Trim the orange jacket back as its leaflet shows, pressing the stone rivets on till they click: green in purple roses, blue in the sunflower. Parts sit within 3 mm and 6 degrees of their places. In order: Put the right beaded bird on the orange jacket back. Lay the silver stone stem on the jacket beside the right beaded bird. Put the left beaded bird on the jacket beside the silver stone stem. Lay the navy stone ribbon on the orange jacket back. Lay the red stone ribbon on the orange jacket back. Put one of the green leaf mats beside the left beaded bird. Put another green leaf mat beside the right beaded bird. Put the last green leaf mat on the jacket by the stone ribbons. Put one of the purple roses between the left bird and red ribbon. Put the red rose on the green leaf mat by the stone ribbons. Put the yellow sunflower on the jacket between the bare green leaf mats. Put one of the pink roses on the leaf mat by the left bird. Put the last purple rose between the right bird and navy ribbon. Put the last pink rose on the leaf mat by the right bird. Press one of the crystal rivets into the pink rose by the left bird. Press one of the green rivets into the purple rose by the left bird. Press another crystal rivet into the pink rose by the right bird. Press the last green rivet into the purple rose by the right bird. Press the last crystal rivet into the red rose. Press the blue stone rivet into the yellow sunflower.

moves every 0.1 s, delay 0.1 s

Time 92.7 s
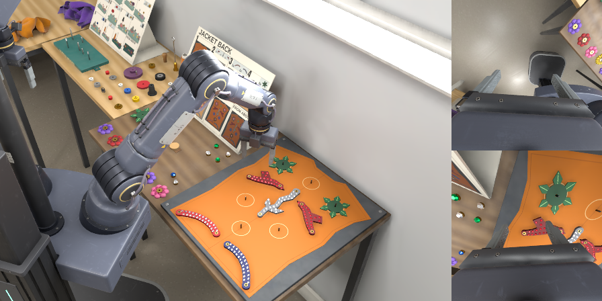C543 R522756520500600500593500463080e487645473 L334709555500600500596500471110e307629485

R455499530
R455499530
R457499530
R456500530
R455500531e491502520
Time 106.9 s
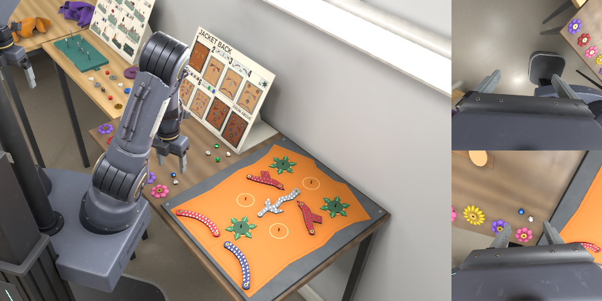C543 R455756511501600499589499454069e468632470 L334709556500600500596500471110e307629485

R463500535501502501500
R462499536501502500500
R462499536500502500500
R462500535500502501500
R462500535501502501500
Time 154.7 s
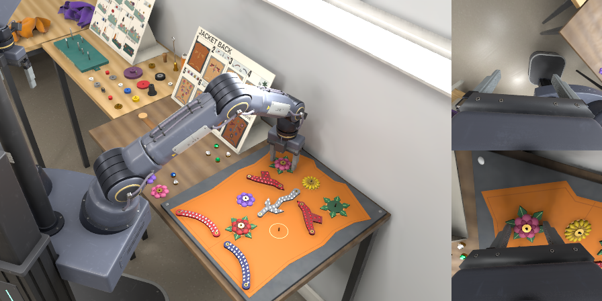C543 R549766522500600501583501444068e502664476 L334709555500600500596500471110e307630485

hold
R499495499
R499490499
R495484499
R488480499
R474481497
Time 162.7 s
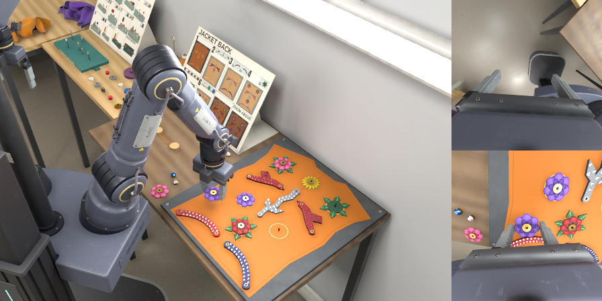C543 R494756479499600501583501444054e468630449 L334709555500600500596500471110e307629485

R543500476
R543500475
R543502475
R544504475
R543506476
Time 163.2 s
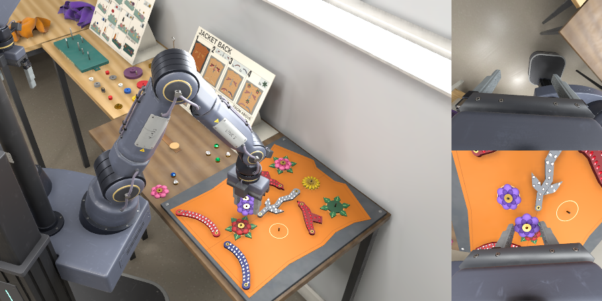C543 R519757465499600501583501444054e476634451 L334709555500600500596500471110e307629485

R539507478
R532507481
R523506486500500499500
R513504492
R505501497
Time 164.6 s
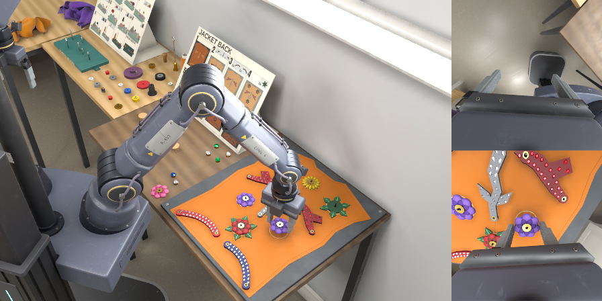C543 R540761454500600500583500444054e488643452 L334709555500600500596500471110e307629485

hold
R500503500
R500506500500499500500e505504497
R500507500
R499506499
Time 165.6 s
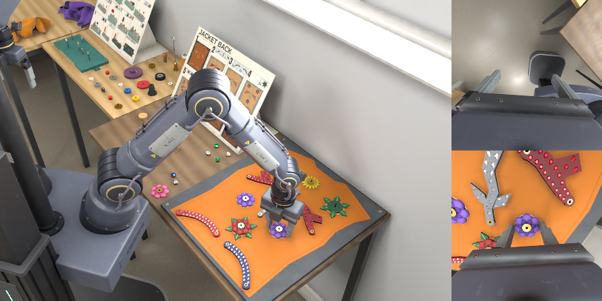C543 R540767454500600500583500445054e492646452 L334709555500600500596500471110e307629485

R499501500
hold
hold
R499501500500500500514
hold
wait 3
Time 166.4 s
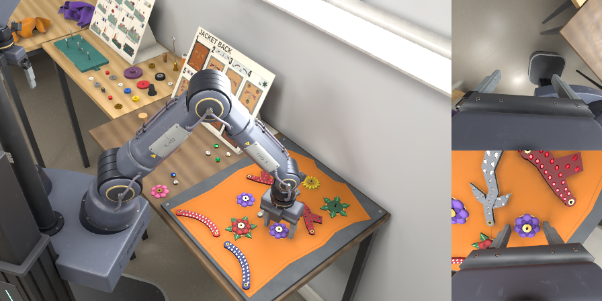C543 R540767454500600501583500445068e492646452 L334709555500600500596500471110e307629485

hold
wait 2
R500495499
R499489499
R495483501500501500500
R489479504500502500500
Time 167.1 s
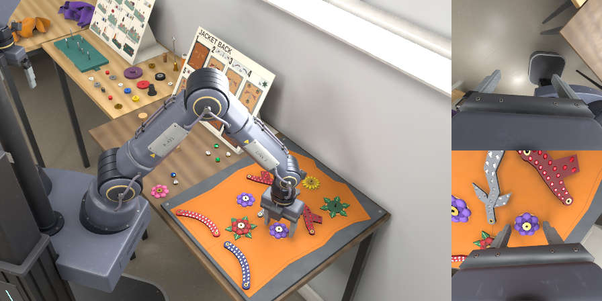C543 R539763455500600501583500444068e489644451 L335709555500600500596500471110e307629485

R477479510500504500500
R465483516500507500500
R457489519500509500500
R453495520500509500500
R451499521500509501500
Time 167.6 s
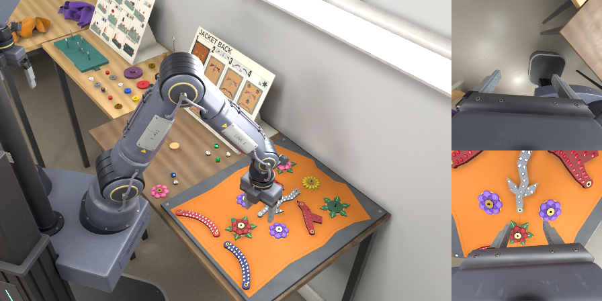C543 R520756463501600500575500434068e475634451 L334709555500600500596500471110e307629485

R450500522500510501500
R451499522500510500500
R452499521500510500500
R451500521500510501500
R451500521501510501500
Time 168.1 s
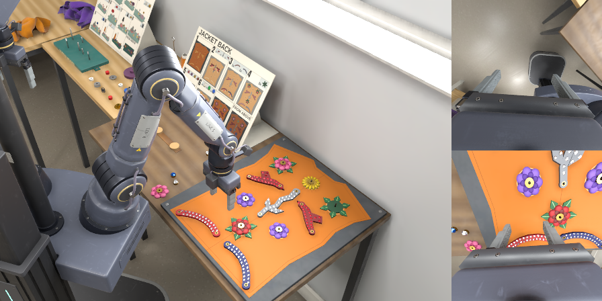C543 R493756475500600500562499421068e466630447 L334709555500600500596500471110e307629485

R452500521501510500500
R451500522500510500500
R451503522500510501500
R451507521500510501500
R452511521501510501500
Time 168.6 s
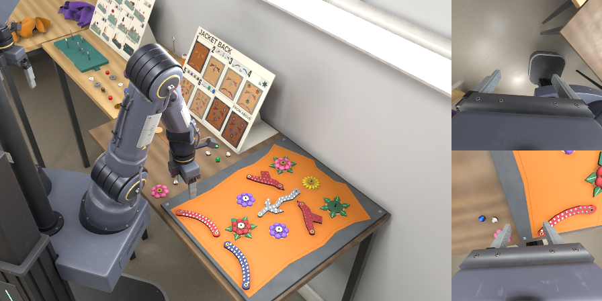C543 R469757486501600500548499412068e465629448 L334709555500600500596500471110e307629485

R454514521501510501500
R463515517500508501500
R473513512500506501500e501508541
R484509506
R493504502
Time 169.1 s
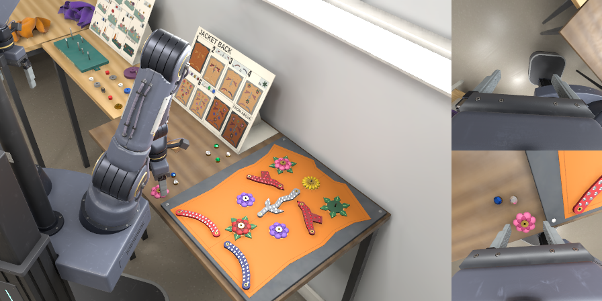C543 R449764495500600500535500406068e468633472 L334709556500600500596500471110e307629485

R498501500501501500500
hold
hold
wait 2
R501500499
hold
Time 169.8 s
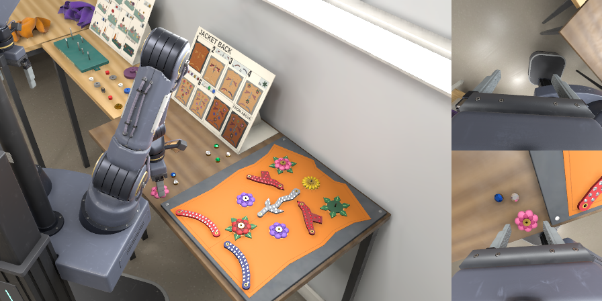C543 R449765495500600501534500406068e468633473 L334709555500600500596500471110e307629485

R501500499
hold
hold
R500504500
R500508500
R500510500
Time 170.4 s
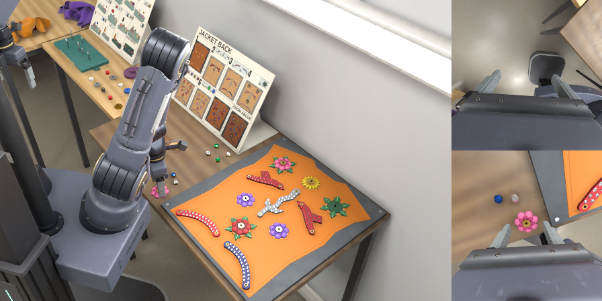C543 R449766495500600500534500406068e467634477 L334709555500600500596500471110e307629485

R500510499
R500507499
hold
R500500499500500500500
hold
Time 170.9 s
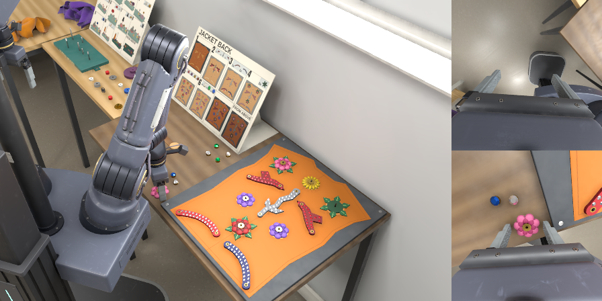C543 R449770495500600500534500406068e466636483 L334709556500600500596500471110e307629485

R500500499500500500460
R500499499500500500460
R500499499500500500460
hold
R500500499500500500460
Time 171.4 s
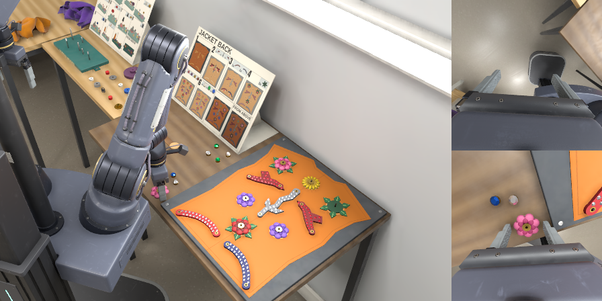C543 R449770495500600500534500406057e466636483 L334709555500600500596500471110e307629485

R500500499500500500490
R500500499500500500490
R500500499500500500490
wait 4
R499496499500500500514
R499493499
R500490499
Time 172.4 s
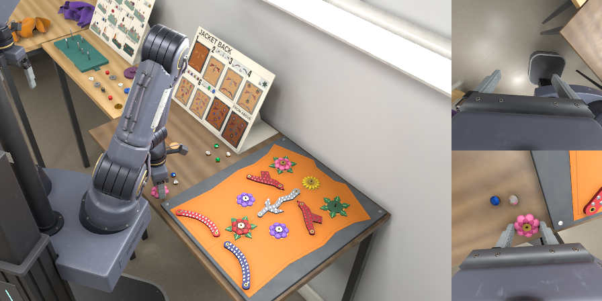C543 R449769495500600500534500406054e467635480 L334709556500600500596500471110e307629485

R500489499
R500490499
R499493499
R499496499
hold
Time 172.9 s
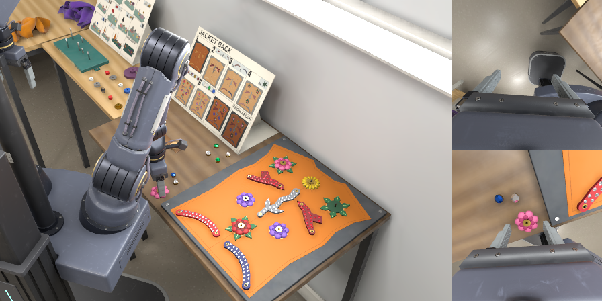C543 R449764495500600500535500406068e468633472 L334709555500600500596500471110e307629485

hold
R500504500
R500509500
R501512500
R500511499
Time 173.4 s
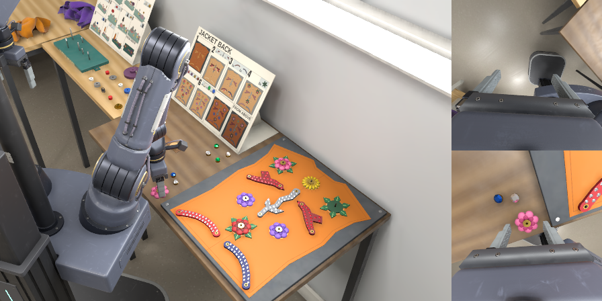C543 R449767495500600500534500406068e467635478 L334709555500600500596500471110e307629485

R499507499
R499503499
R500501499
hold
hold
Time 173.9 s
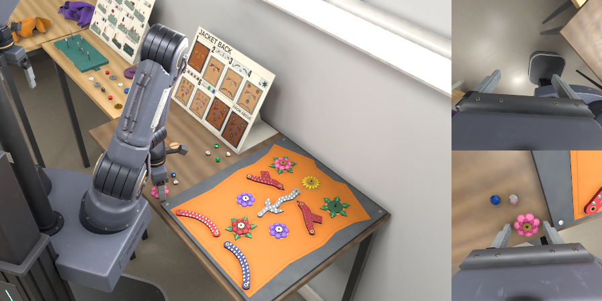C543 R449770495500600500534500406068e466636483 L334709556500600500596500471110e307629485

R500500499500500500460
R500500499500500500460
R500500499500500500460
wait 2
R500499499500500500460
R500499499500500500490
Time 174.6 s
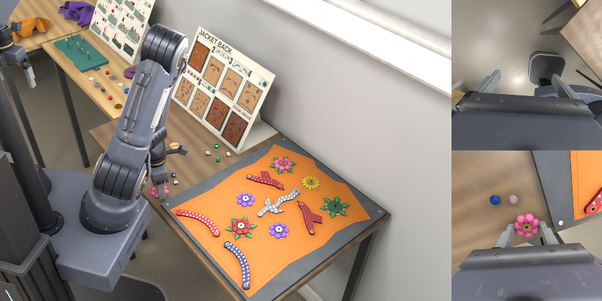C543 R449770495500600500535500406054e466636483 L334709556500600500596500471110e307629485

R500499499500500500490
R500500499500500500490
hold
hold
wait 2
R500493499
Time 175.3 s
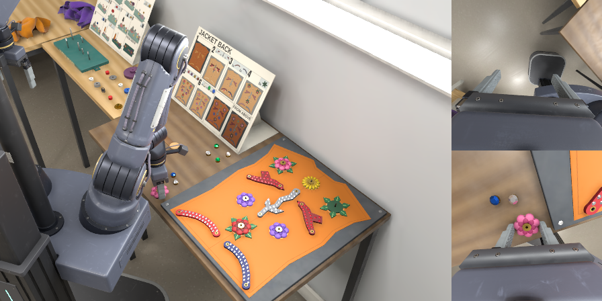C543 R449770495500600500534500406054e466636483 L334709556500600500596500471110e307629485

R501486499
R505479499
R511475498
R524475495
R537479493
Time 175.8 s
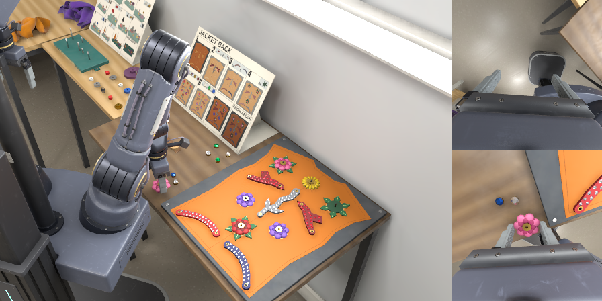C543 R453760495500600500534500406054e468631461 L334709555500600500596500471110e307629485

R547487493
R552495493
R553499492
R554500492
R554500491
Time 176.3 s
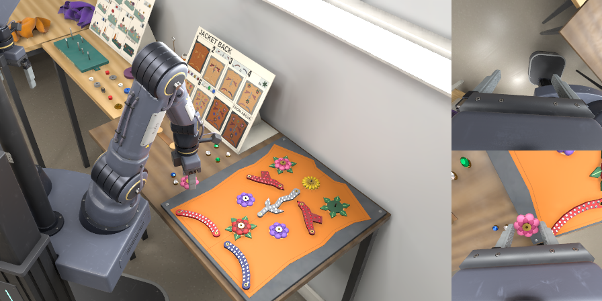C543 R476755492499600500534500406054e467630451 L334709555500600500596500471110e307629485

R554500491
R553500492
R554500492
R554500492
R552500492
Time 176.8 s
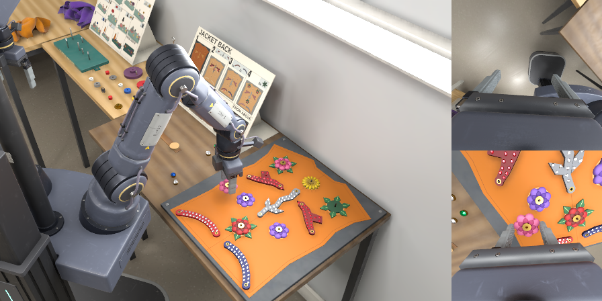C543 R509755487499600500534500406054e476635456 L334709555500600500596500471110e307629485

R553499492
R552499492
R553499491
R552500492
R553500492e526523502
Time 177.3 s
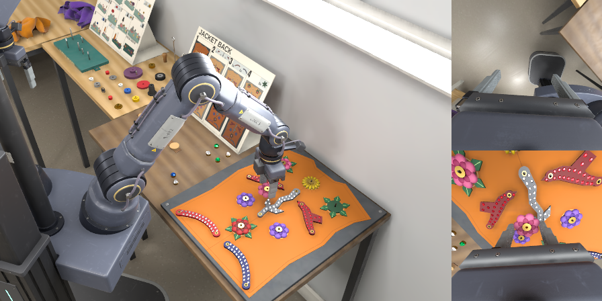C543 R539755483499600500534500406054e489644459 L334709555500600500596500471110e307629485

R553500492
R552501491
R552502492
R552504492
R548505493
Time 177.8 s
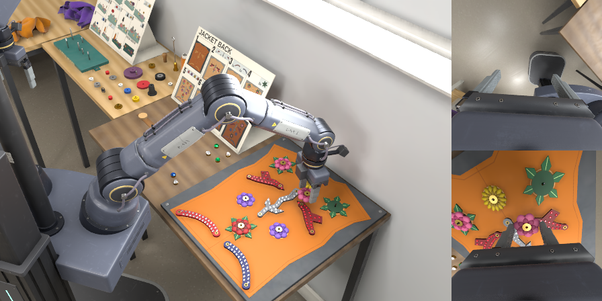C543 R565756479499600500535500406054e501657461 L334709555500600500596500471110e307629485

R539505494
R530504495
R516502497
R506500499
hold
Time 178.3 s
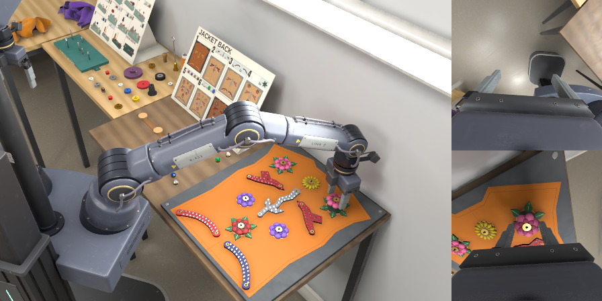C543 R584760476500600500534500406054e512676462 L335709555500600500596500471110e307629485

hold
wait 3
R498498500
hold
R498498499
hold
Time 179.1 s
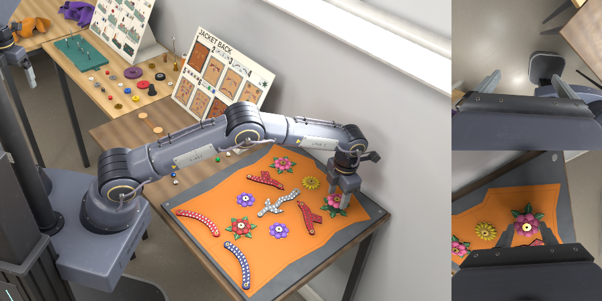C543 R584759477500600500534500406054e511675462 L335709555500600500596500471110e307629485

hold
R499502499
R499505499
R499505499
R499505499
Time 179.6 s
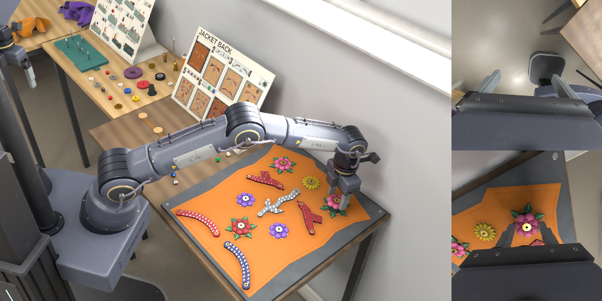C543 R584761476500600500534500406054e512676462 L335709555500600500596500471110e307629485

R499506500
R499506500
R499506499
R499505499
hold
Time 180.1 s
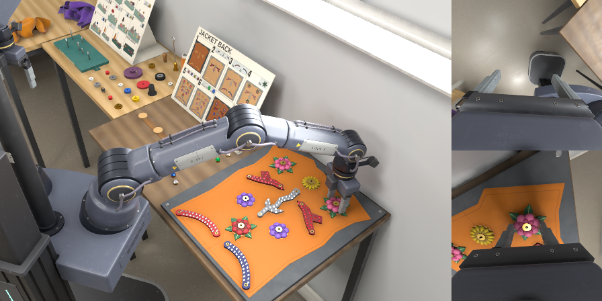C543 R584765476500600500534500406054e513678462 L335709555500600500596500471110e307629485

hold
R499499499
hold
hold
hold
R499499499500500500514
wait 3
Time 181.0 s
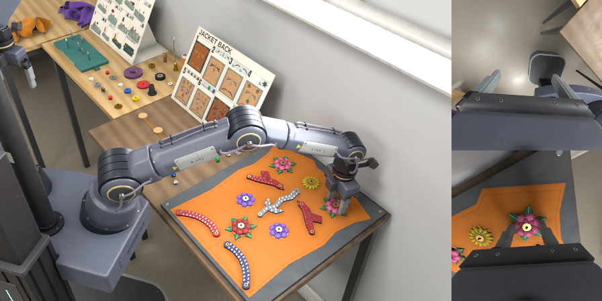C543 R584765476500600500534500406065e513678462 L335709555500600500596500471110e307629485

hold
hold
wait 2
R499493500
R498487500
R495480502
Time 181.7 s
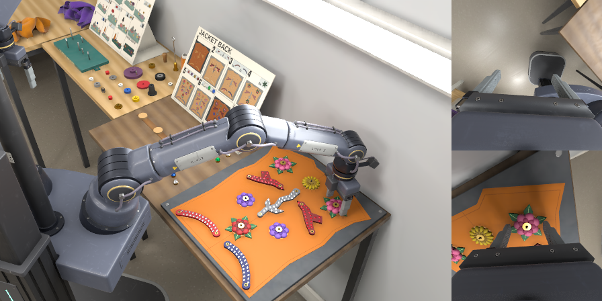C543 R584764477500600500534500406068e513678462 L335709555500600500596500471110e307629485

R490476506
R479476514
R468479523500499500461
R461487528
R458495530500499500500
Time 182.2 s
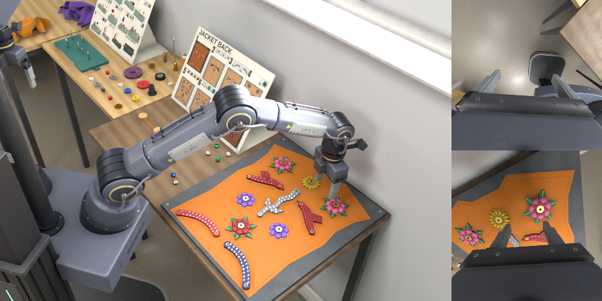C543 R572753486500600500535500406068e504661465 L334709555500600500596500471110e307629485

R456498532
R456498532
R455498532
R455499532500499500500
R457499531
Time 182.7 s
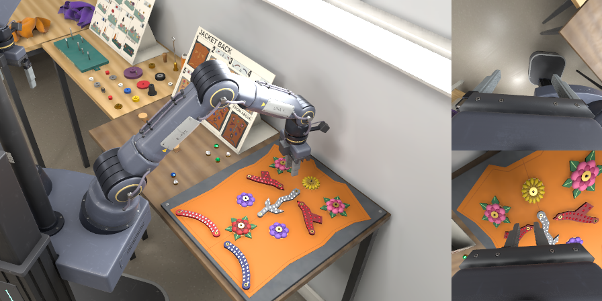C543 R547753504501600500536500407029e493649470 L334709555500600500596500471110e307629485

R456499532501499501500e487490506
R456499533501499501500e488491507
R457500531e488493510
R456503532500499500500
R457508531
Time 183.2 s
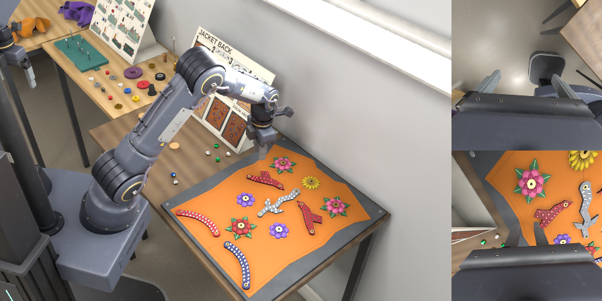C543 R524753522500600500538500407029e485645475 L334709555500600500596500471110e307630485

R456514532
R460517529500499500500
R468517523
R476515517
R486510509
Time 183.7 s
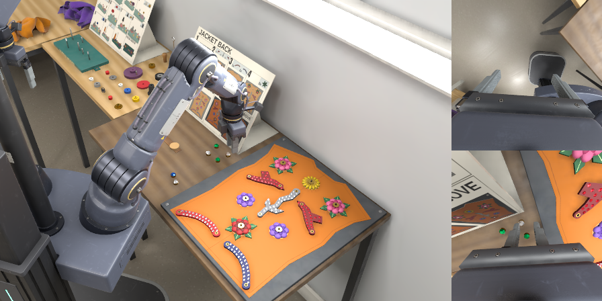C543 R505762536501600500539500408029e482647487 L334709556500600500596500471110e307630485

R494506503
R498502500
hold
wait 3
R501500499
hold
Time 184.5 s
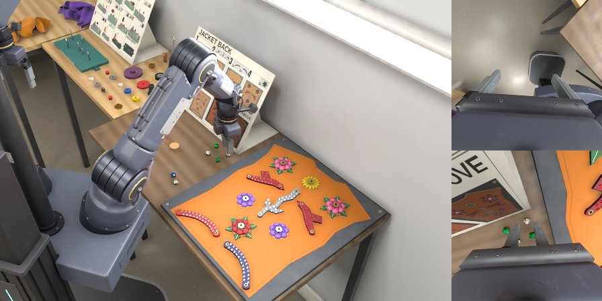C543 R503764537500600500539500408029e482648488 L334709555500600500596500471110e307630485

hold
hold
R500503500
R500508500
R501511499
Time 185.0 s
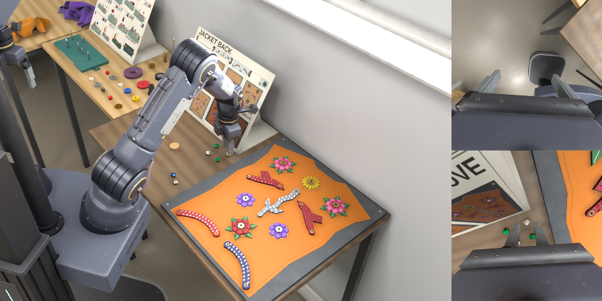C543 R503766537500600500539500408029e482649489 L334709555500600500596500471110e307630485

R500511499
R500508499
R500504499
hold
R499500499
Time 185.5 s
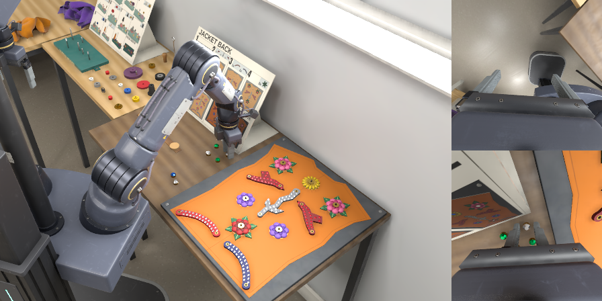C543 R504770537500600500539500408029e483651491 L334709555500600500596500471110e307630485

R499500499500500501471
hold
hold
R500499500
hold
hold
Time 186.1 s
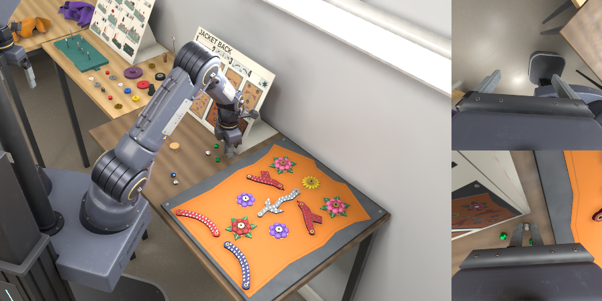C543 R504770537499600500539500408016e484651491 L334709555500600500596500471110e307630485

hold
hold
R499492499
R500484499
R502475497
R507469494
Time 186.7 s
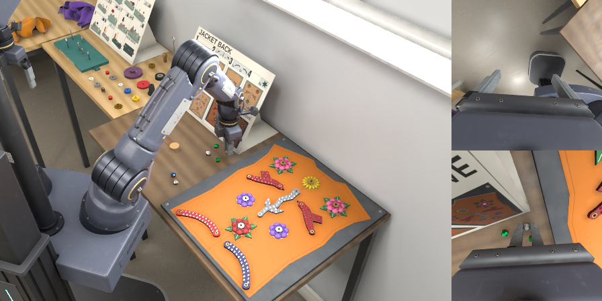C543 R504763537500600500539500408016e482648488 L334709555500600500596500471110e307630485

R516470489
R526475484
R534485481
R539495480
R544500481
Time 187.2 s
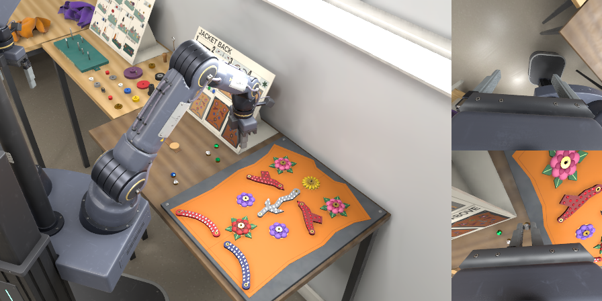C543 R519753529499600500539500408016e484645479 L334709555500600500596500471110e307630485

R545502484
R548504487500500499500
R547506489
R539506492
R530505494
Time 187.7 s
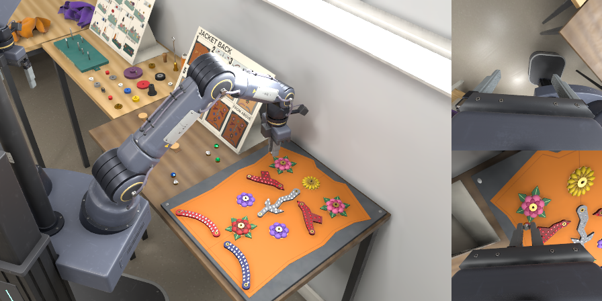C543 R544756522499600500539500408016e494655479 L334709555500600500596500471110e307630485

R516502497
R506501499
hold
R499499499
hold
hold
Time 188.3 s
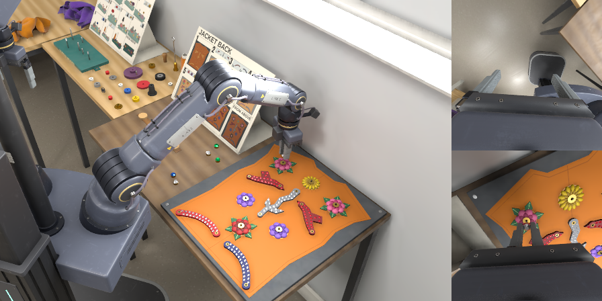C543 R549757522500600500539500408016e496658480 L334709555500600500596500471110e307630485

hold
hold
hold
R498499500
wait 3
R500503499
R500508499e505505499
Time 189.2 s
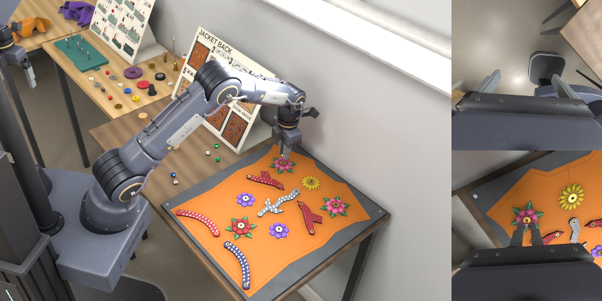C543 R549757522500600500539500408016e496658480 L334709555500600500596500471110e307630485

R500510499
R500508499
R499507500
R499505499
R499504499
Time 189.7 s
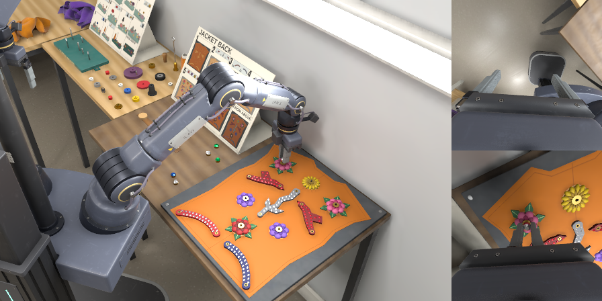C543 R549762522500600500539500408016e498660480 L334709555500600500596500471110e307629485

R500503499
R500502500
R499501500
hold
hold
R499504499
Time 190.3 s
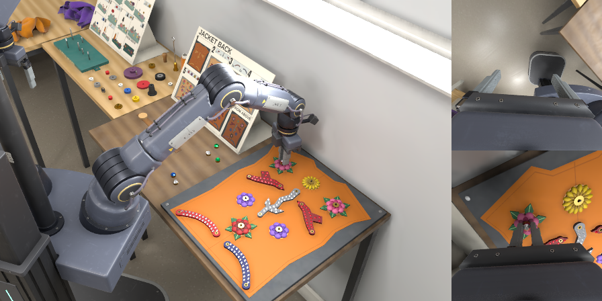C543 R549763522500600500539500408016e498661481 L334709555500600500596500471110e307629485

R499507499
R499510499
R499512499
hold
hold
